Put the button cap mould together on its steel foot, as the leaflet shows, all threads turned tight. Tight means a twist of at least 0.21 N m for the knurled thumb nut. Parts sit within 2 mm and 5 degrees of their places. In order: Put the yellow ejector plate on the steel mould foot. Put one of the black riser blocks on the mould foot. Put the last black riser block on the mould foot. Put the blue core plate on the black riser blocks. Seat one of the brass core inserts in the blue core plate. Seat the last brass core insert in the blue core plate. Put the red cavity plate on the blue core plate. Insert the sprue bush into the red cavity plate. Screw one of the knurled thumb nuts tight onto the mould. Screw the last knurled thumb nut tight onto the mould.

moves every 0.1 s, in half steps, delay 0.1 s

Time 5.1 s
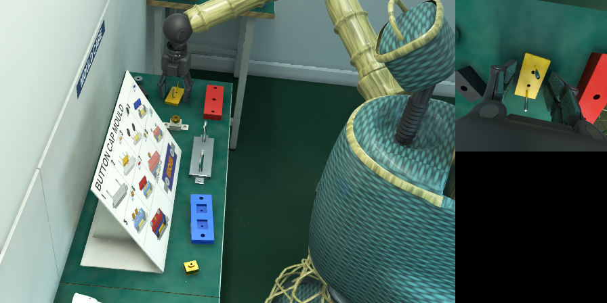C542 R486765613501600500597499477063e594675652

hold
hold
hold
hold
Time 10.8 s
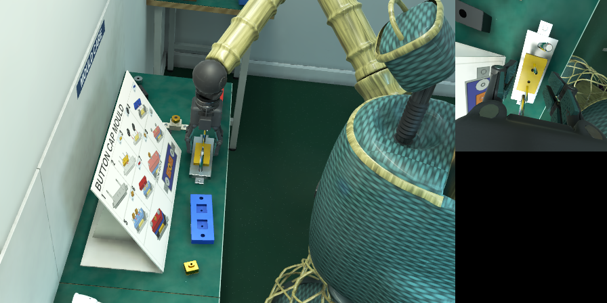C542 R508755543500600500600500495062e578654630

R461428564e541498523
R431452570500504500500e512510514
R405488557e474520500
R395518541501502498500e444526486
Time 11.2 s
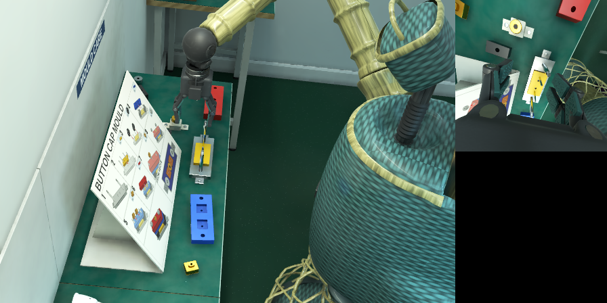C542 R498742557500600499600500492075e586653635

R402540524e434530480
R419552512502502501500e437532480
R451550504
R476540501
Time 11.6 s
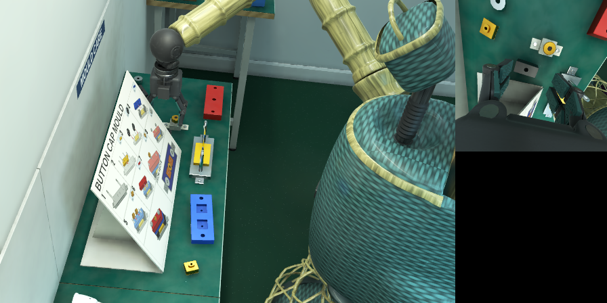C542 R479750562501600500600499491075e573660632

R491522498
hold
hold
hold
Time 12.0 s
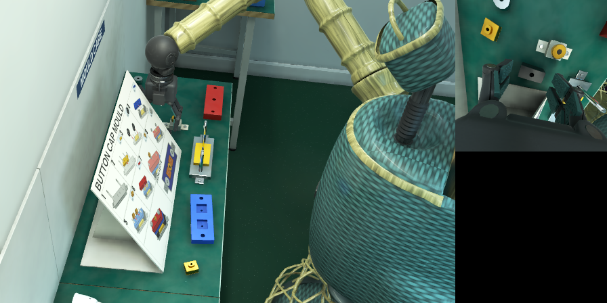C542 R478754562500600500600500491075e570662631

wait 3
R503512497500504500500
R504526495500508500500
R504534495
R501534498500502500500e490516502
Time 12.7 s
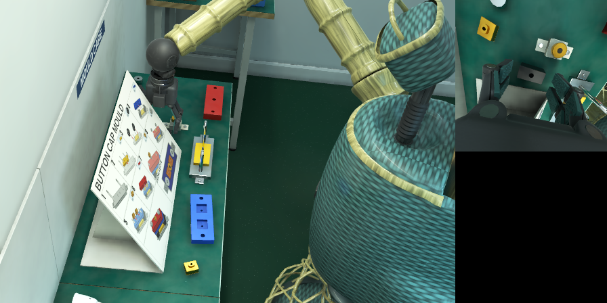C542 R478757562500600500599500488075e569662631

R500528500
R500520500
hold
R501502498
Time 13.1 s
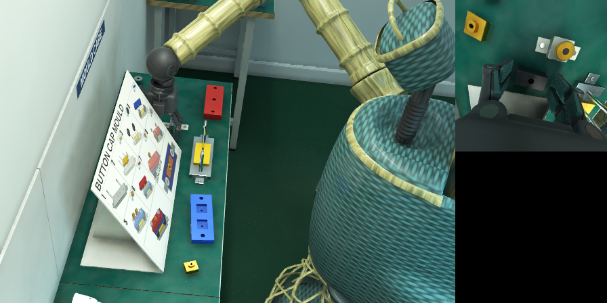C542 R478763562500600500599500487075e568665631

R500500500
R500500500500500500470
R500500500
hold
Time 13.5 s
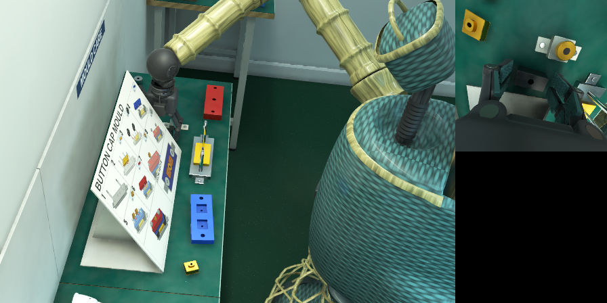C542 R478763562500600500599500487069e568665631

hold
hold
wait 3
R501474498
R507446498e520478501
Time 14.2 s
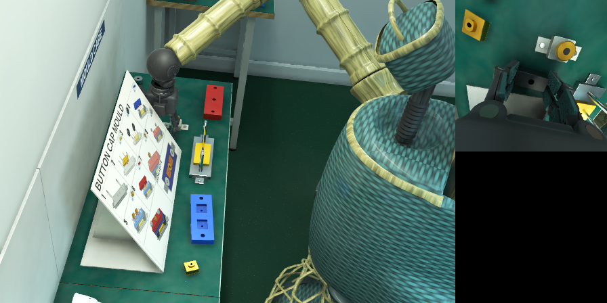C542 R478763562500600500599500487055e568665631

R527418496500498500500e538468507
R551408494500496500500e555460511
R576412492500494500500e569458517
R594426488501492498500e576466523
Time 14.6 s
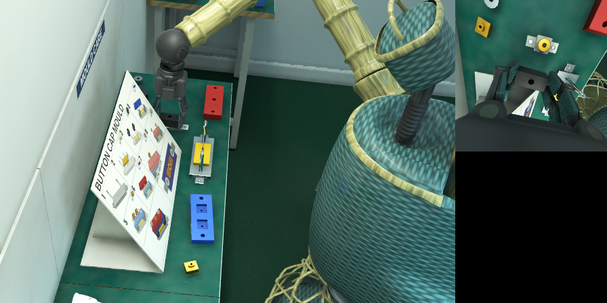C542 R486746561499600500599501489055e576658632

R601450486500492497500
R597472488500494497500
R569496491
R538514494498498499500
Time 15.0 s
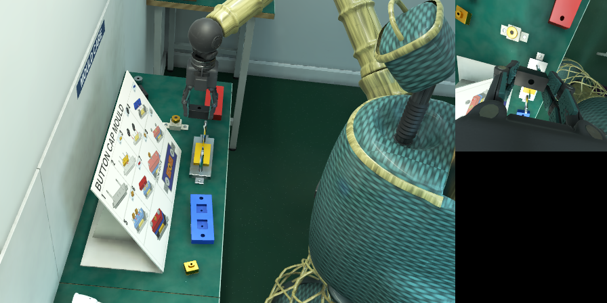C542 R506736558499600500600501494055e591652637

R515516497
hold
hold
R498498499
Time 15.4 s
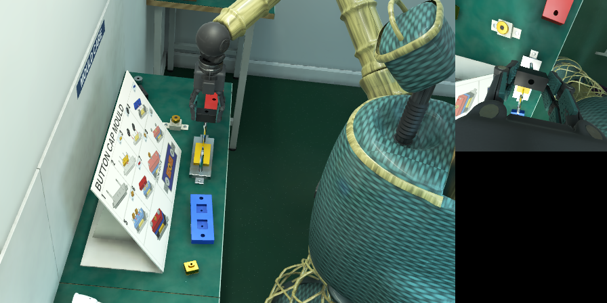C542 R509739558500600499600500495055e594652638

hold
hold
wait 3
R500502500
R500506500503500500500e493504502
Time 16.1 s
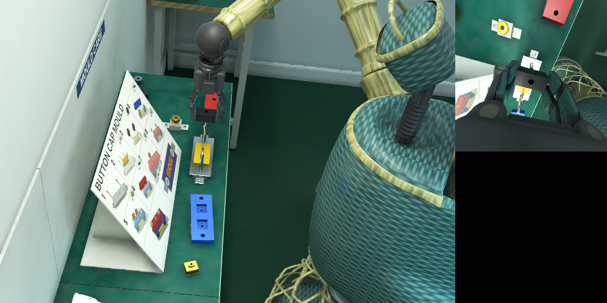C542 R509739558500600499600500495055e594652638

R500510500
R500510497
R500510497
R500510500
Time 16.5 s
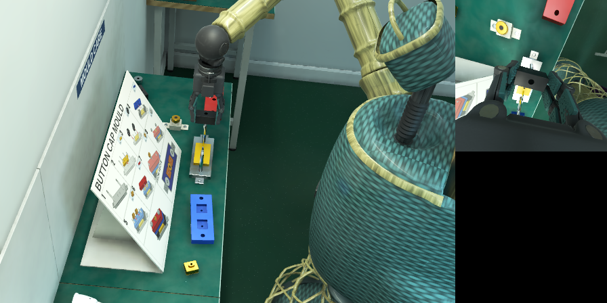C542 R509741558500600501600500495055e593653638

R500510500
R500510500
R501510498
R501510498
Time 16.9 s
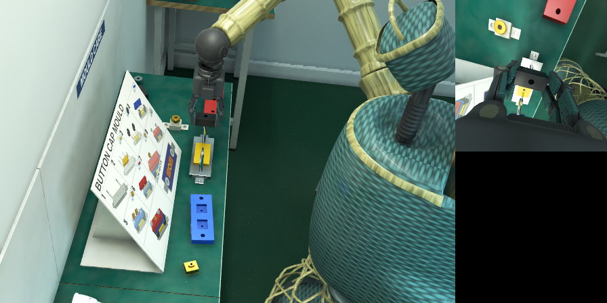C542 R509743558500600501600500495055e592653638

R500510500
R500510500
R500508500
hold
